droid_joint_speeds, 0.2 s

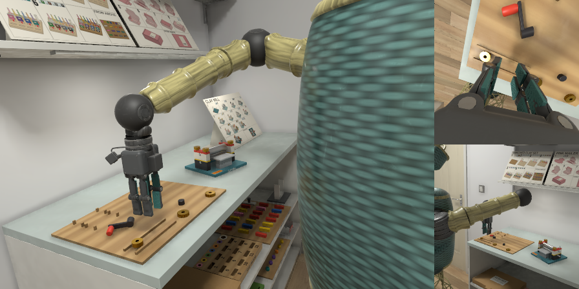R joints 106 7 74 110 -79 -72 69, 535 208 89, 0 0 -100, 50 -87 0, 31. Torso joints 622. Base. Camera -102 480 395, 76 -60 -24, -63 -77 -7

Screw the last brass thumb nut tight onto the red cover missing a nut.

[-0.06, -0.30, 0.07, -0.14, 0.00, -0.05, -0.46, 0.72, -0.002, 0.000, 0.000, 0.00]
